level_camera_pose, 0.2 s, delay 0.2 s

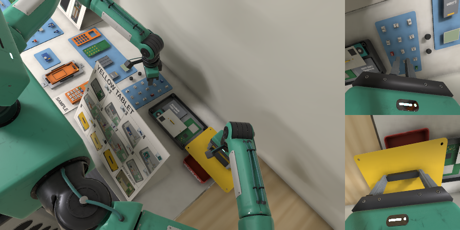R 279 876 321, -1 100 0, -67 0 75, 89. L -1 881 657, 0 100 0, -24 0 97, 16. Base. Camera 948, 10 87 49, 99 -11 0
R570719330499600500433500575089 L500720414500600500476500597016 B500500500

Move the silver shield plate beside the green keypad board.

R587719311500600500434500575079 L507720402500600500505500600016
